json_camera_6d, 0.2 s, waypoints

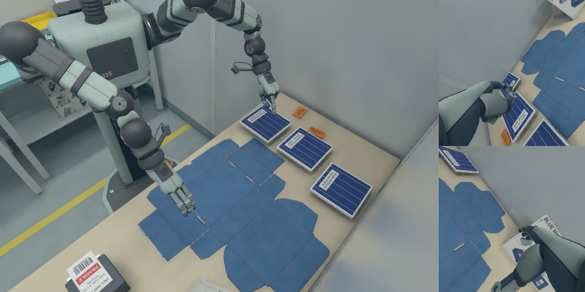R -123 126 770, -6 62 78, 73 56 -39, 81, tips 13 -31 89, 18 110 90, 3 111 90, -11 111 87. L 165 -148 1026, -1 66 75, -62 -59 52, 0, tips 28 -66 79, 24 -93 102, 4 -34 54, -9 -32 49. Base. Camera 1710, 2 -65 -76
{"right": {"position": [-0.123, 0.126, 0.770], "rotation": [0.675, -0.551, 0.490, 0.735, 0.558, -0.385], "gripper": 0.081, "thumb": [0.013, -0.031, 0.089], "index": [0.018, 0.110, 0.090], "middle": [0.003, 0.111, 0.090], "ring": [-0.011, 0.111, 0.087]}, "left": {"position": [0.165, -0.148, 1.026], "rotation": [-0.787, 0.457, -0.414, -0.616, -0.593, 0.518], "gripper": 0.000, "thumb": [0.028, -0.066, 0.079], "index": [0.024, -0.093, 0.102], "middle": [0.004, -0.034, 0.054], "ring": [-0.009, -0.032, 0.049]}, "base": [0.000, 0.000, 0.000]}

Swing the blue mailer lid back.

{"right": {"position": [-0.132, 0.167, 0.796], "rotation": [0.637, -0.577, 0.511, 0.767, 0.536, -0.352], "gripper": 0.081, "thumb": [0.012, -0.031, 0.089], "index": [0.018, 0.110, 0.090], "middle": [0.003, 0.111, 0.090], "ring": [-0.011, 0.112, 0.088]}, "left": {"position": [0.177, -0.097, 1.039], "rotation": [-0.778, 0.466, -0.421, -0.628, -0.579, 0.521], "gripper": 0.000, "thumb": [0.028, -0.066, 0.079], "index": [0.024, -0.093, 0.102], "middle": [0.004, -0.033, 0.055], "ring": [-0.009, -0.032, 0.049]}, "base": [0.000, 0.000, 0.000]}
